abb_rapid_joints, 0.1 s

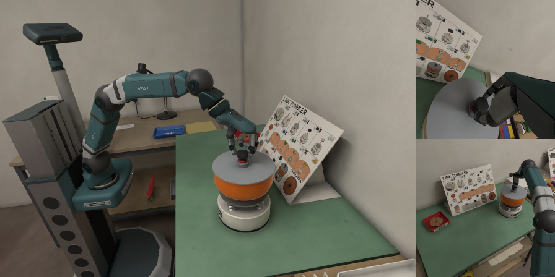R joints 29 26 60 57 0, 638 -297 236, 0 0 -100, 88 -48 0, 19, tips 14 22 124, 15 68 125, 7 44 70. Torso joints 413. Camera 519 -872 575, 3 90 -44, 99 -7 -8
MoveAbsJ [28.5,26.4,59.8,56.6,-0.1], vmax, fine, tool0;
g_MoveTo 19.2;
Set_thumb [13.7,22.2,124.2];
Set_index [15.2,68.5,124.9];
Set_middle [6.7,44.3,69.9];
Set_torso [412.6];

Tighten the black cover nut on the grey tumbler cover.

MoveAbsJ [28.6,26.4,59.7,56.7,0.0], vmax, fine, tool0;
g_MoveTo 24.3;
Set_thumb [15.0,19.0,124.4];
Set_index [15.3,72.4,125.1];
Set_middle [6.7,44.3,69.2];
